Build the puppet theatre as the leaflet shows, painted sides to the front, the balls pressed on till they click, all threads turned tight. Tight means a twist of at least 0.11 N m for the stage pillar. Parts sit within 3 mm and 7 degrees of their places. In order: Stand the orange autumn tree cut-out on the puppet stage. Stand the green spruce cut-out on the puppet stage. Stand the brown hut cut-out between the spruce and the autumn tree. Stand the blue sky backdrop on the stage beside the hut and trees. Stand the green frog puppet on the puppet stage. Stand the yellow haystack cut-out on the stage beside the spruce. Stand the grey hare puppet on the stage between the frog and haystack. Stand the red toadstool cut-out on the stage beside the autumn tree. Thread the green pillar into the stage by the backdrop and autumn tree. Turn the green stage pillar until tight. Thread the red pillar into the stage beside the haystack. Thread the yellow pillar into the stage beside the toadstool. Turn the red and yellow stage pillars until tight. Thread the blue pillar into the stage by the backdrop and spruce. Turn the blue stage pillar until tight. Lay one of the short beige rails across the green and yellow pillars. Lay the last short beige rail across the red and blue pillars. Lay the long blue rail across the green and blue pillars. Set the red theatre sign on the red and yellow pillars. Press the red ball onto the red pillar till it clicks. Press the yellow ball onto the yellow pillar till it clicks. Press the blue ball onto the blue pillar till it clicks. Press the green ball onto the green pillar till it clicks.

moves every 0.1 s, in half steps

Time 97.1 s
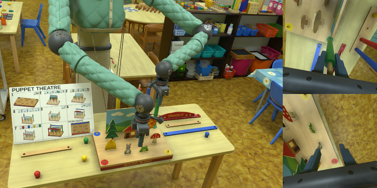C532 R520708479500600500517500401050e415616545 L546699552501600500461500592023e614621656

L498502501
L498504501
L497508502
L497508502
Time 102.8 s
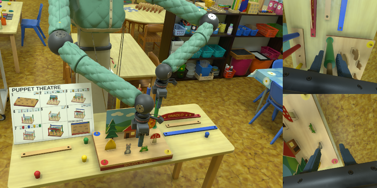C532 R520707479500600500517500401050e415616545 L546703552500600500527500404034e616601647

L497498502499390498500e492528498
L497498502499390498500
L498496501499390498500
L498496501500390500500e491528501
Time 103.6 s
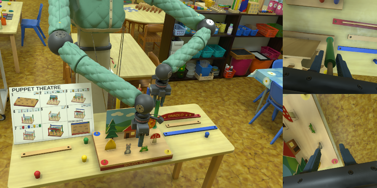C532 R520708479500600500517500401050e415616545 L546703552500600500596500527034e616611652

L497498502499390498500e488526495
L497498502500392500500
L497496502500392500500
L498496501500412500500e489524497
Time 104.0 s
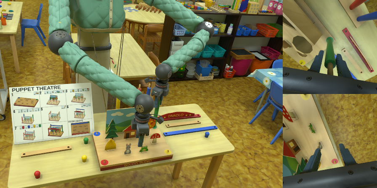C532 R519708479500600500517500401050e415616545 L546703552500600500548500588034e615616654

L497498502500456500500
L498496501
hold
L498496501499500498466
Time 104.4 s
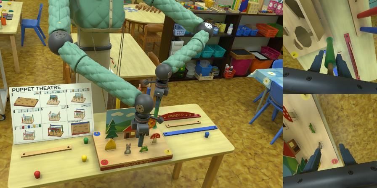C532 R520708479500600500517500401050e415616545 L546703552500600500530500595034e614617654

hold
hold
hold
L496496500500526500500
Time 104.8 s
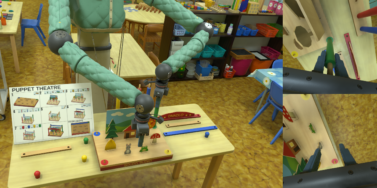C532 R520707479500600500517500401050e415616545 L546703552501600500530500595023e614617654

L496496500500568500500
L496496500500600500500e497482479
L497496502500612500500
L497496502500612500500
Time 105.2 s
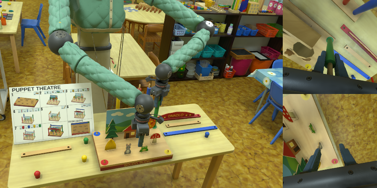C532 R520708479500600500517500401050e415616545 L546703552501600500579500561023e615613653

L497496502502612499500e496480477
L497496502502614499500
L498496501502614499500e495478475
L498496501502614499500
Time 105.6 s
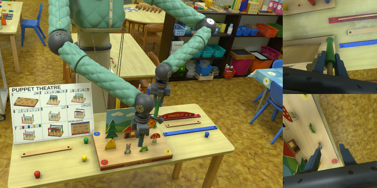C532 R519708479500600500517500401050e415616545 L546703552500600500600500495023e616608651

L498496501502612499500e492482474
L498496501502612499500
L498496501502614499500e492480474
L498496501501610497500
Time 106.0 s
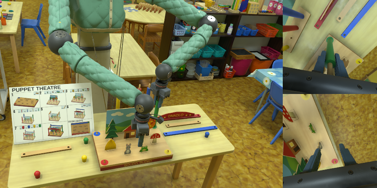C532 R519708479500600500517500401050e415616545 L546703552500600500558500419023e616604648

L498496501501612497500
L498496501501612497500e493482476
L498496501501612497500
L498496501501614497500
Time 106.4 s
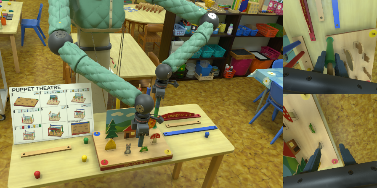C532 R520708479500600500517500401050e415617545 L546703552500600500482500402023e616599646

L500496500499612498500e491482477
L500496500499612498500
L497496499499614498500
L497496499499614498500
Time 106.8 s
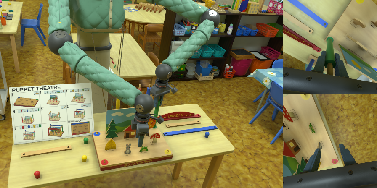C532 R519707479500600500517500401050e415617545 L546703552500600500423500436023e616595644

L497496499499614498500e489488476
L497496499499612498500
L497496499499612498500e488486475
L497496499499588498500
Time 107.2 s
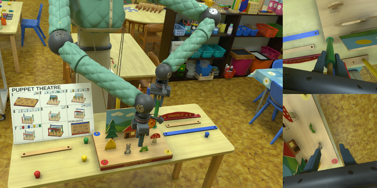C532 R520708479500600500517500401050e415616545 L546703552500600501402500522023e615591642

L497496499499546498500
hold
hold
hold
L497496499499500498511
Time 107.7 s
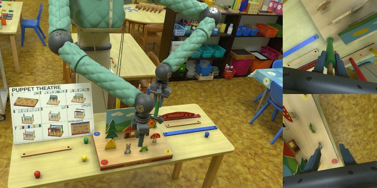C532 R520708479500600500517500401050e415616545 L546703552500600501409500541023e615590641

hold
hold
hold
L497498502500474500500
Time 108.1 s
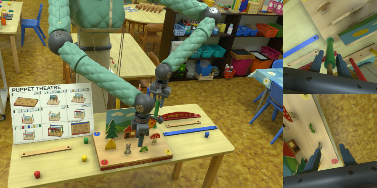C532 R519708479500600500517500401050e415616545 L546703552501600500409500541034e615590641

L498496504500432500500e496516498
L499496503500400500500
L498496501499388498500
L497498502499386498500e495524499
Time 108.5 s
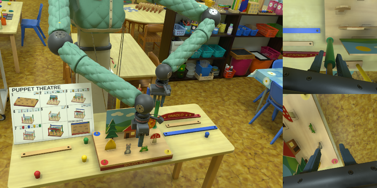C532 R519707479500600500517500401050e414617545 L546703552500600500402500482034e616593643

L497498502499388498500
L497496499498390501500
L497498502500390500500e493528500
L498498504500386500500
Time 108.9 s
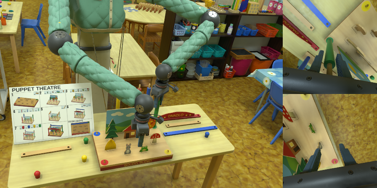C532 R519708479500600500517500401050e415616545 L546703552500600500444500417034e616597645

L497496499499386498500
L497498502499386498500e493528500
L498496501500388500500
L498498504500386500500
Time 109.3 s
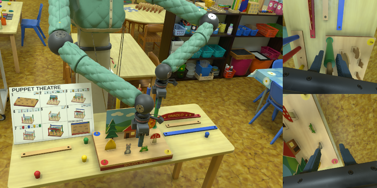C532 R520708479500600500517500401050e415616545 L546703552500600500521500402034e616601647

L498498501500386500500e493526500
L497496502499388498500
L498496501499388498500
L497498502500390500500e491530501
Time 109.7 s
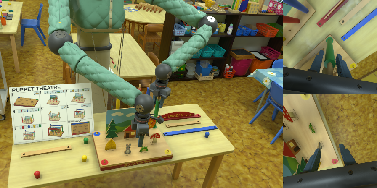C532 R520708479500600500517500401050e415616545 L546703552501600500579500439034e616606649

L498498501500386500500
L497496499497386499500e490528499
L497498502499388498500
L497496502500388500500e490526499
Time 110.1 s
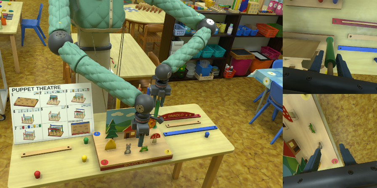C532 R520708479500600500517500401050e415616545 L546703552501600500597499525034e615611651

L497498502500388500500
L498496501498386501500
L497498502497388499500e488534503
L498498504499412498500
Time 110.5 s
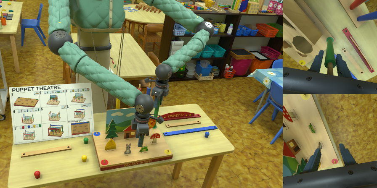C532 R520708479500600500517500401050e415616545 L546703552500600500549500587034e615616654

L497496502500456500500
hold
L498498501500498500500
L497498502500500500466
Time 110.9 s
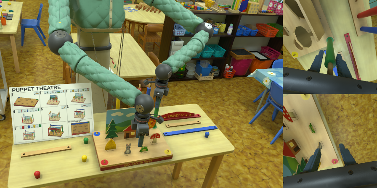C532 R519708479500600500517500401050e415616545 L546703552500600500530500595034e614617654

hold
hold
hold
hold
hold
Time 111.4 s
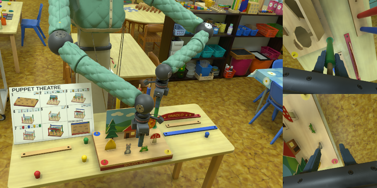C532 R520708479500600500517500401050e415616545 L546703552500600500531500595023e614617654

L498496501500524500500
L498496501500566500500e495488480
L497496499500600500500
L497496499500612500500e497478474
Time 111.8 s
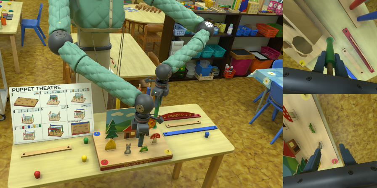C532 R519708479500600500517500401050e415616545 L546703552500600500565500576023e615615653

L498496501500612500500
L498496501499614498500e495478475
L497496499499612498500
L497496499499612498500
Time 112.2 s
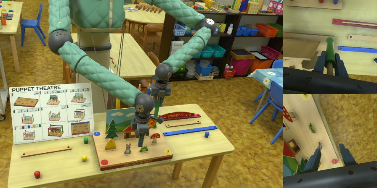C532 R520707479500600500517500401050e415616545 L546703552500600500600500506023e616609651

L498496501499612498500e495480475
L498496501499614498500
L498496501499612498500
L498496501499614498500e491486477
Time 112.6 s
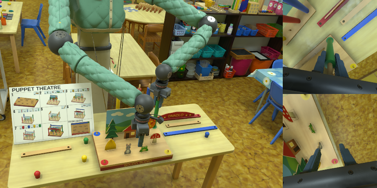C532 R519708479500600500517500401050e415617545 L546703552500600500573500432023e616605649

L498496501499612498500
L498496501500614500500e492480474
L498496501499612498500
L497496499499612498500
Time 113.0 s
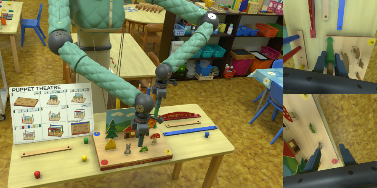C532 R519708479500600500517500401050e415617545 L546703552500600500501500400023e616600646

L498496501499610498500e490488478
L498496501499612498500
L497496499499614498500
L497496499499612498500e490486475
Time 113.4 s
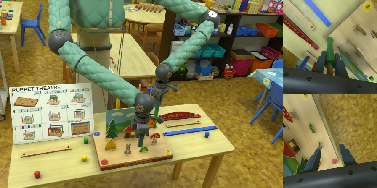C532 R520708479500600500517500401050e415616545 L546703552500600500430500429023e616596644

L497496499500614500500
L497496499499612498500
L498496501500614500500e490486478
L498496501500614500500
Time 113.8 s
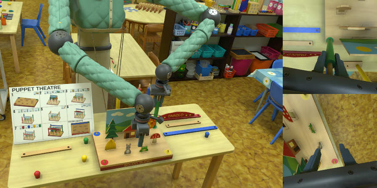C532 R520708479500600500517500401050e415616545 L546703552500600500400500501023e616592642

L497496499499590498500
L497496499499548498500
hold
hold
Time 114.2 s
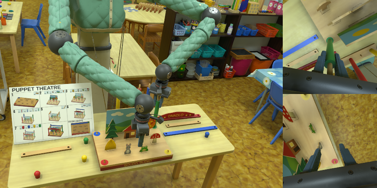C532 R520708479500600500517500401050e415616545 L546704552500600500409500541023e615590641

hold
L498496501499500498511
hold
hold
hold
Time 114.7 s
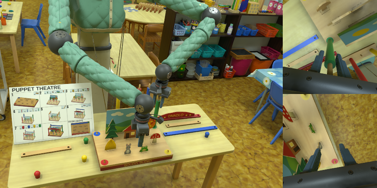C532 R519708479500600500517500401050e415616545 L546703552500600500409500542032e615590641

L497498502500498500500
hold
L497496502500476500500
L497496502499434498500e493514492
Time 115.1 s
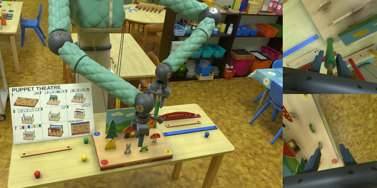C532 R519708479500600500517500401050e415616545 L546704552500600500408500540034e615590641

L498496501499400498500
L498496501500386500500e494524497
L498498501500386500500
L497498502500388500500
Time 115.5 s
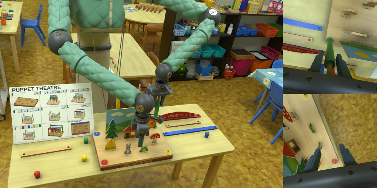C532 R519707479500600500517500401050e415616545 L546703552500600500407500463034e616593643

L497498502499386498500e493530500
L497498502499388498500
L497496502500390500500e494522497
L497496502500386500500
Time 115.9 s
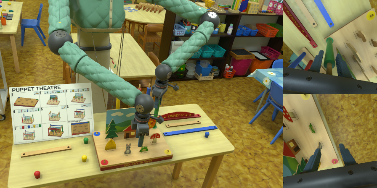C532 R520708479500600500517500401050e415616545 L546704552500600500462500407034e616598645

L498496501500388500500
L498498501499388498500e493526500
L498498501499386498500
L497496502500386500500
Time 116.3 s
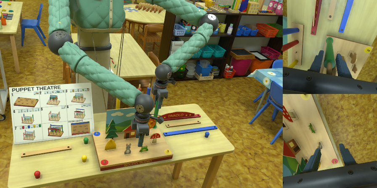C532 R520707479500600500517500401050e415616545 L546703552501600500541500409034e616602647

L497498502500388500500e491530501
L498498501499388498500
L498496501497388499500e490528499
L498498504498386501500
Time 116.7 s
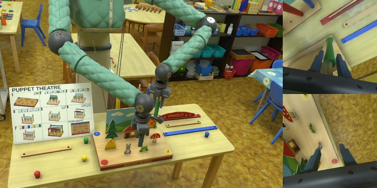C532 R520708479500600500517500401050e415616545 L546704552501600500594500466034e616607649

L497496502500388500500e490528499
L497498502500386500500
L497496499499388498500e489528497
L498498504500388500500
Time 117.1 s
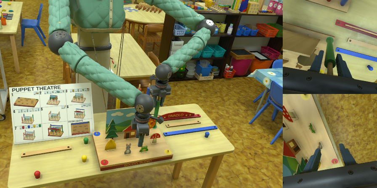C532 R520708479500600500517500401050e415616545 L546704552501600500590499544034e615612652

L496496500500386500500e488530500
L498496501500388500500
L498496501499414498500
L498498504499452498500
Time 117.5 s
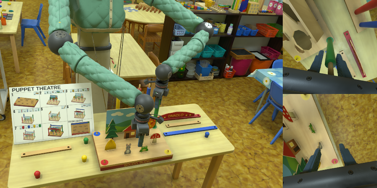C532 R519708479500600500517500401050e415616545 L546703552500600500537499593034e614617654

hold
hold
L498498501500500500466
hold
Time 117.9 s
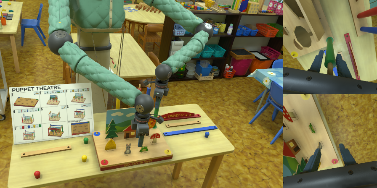C532 R519708479500600500517500401050e415616545 L546703552501600500530500595034e614618654

hold
hold
hold
hold
L496496500500526500500e495494484
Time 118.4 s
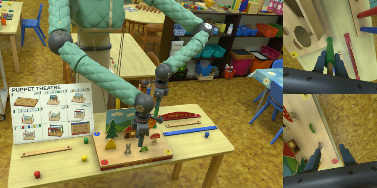C532 R520708479500600500517500401050e415616545 L546703552501600500531500595023e614618654

L496496500500568500500
L496496500500600500500e497480479
L496496500500610500500
L497496502500612500500e496480477
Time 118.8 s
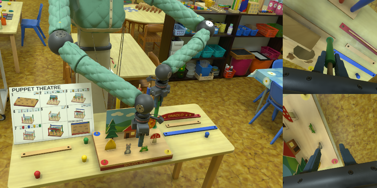C532 R520707479500600500517500401050e415616545 L546704552500600500579500561023e615613652

L497496502500612500500
L498496501502614499500e495480475
L497496502502614499500
L497496502502612499500e495478475
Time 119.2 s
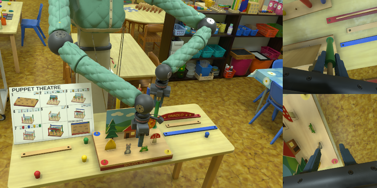C532 R519708479500600500517500401050e415616545 L546704552500600500597500476023e616608650

L498496501502612499500
L498496501502612499500
L498496501501614497500e493482476
L498496501501614497500
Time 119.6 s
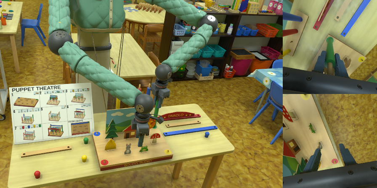C532 R519707479500600500517500401050e415616545 L546704552500600500559500419023e616604648

L498496501501612497500
L498496501499614498500e491484477
L498496501499614498500
L498496501499614498500
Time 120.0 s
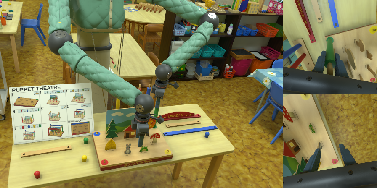C532 R520707479500600500517500401050e415616545 L546704552500600500473500404023e616599646

L500496500499614498500e490484475
L500496500499614498500
L497496499499612498500
L497496499499614498500e489488476
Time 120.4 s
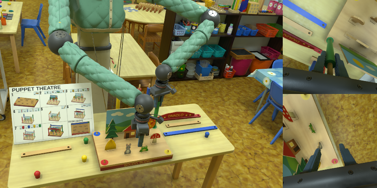C532 R519708479500600500517500401050e415616545 L546704552500600500412500452023e616595644

L497496499499616498500
L497496502500616500500e489486476
L498496504502614499500
L498496504502590499500
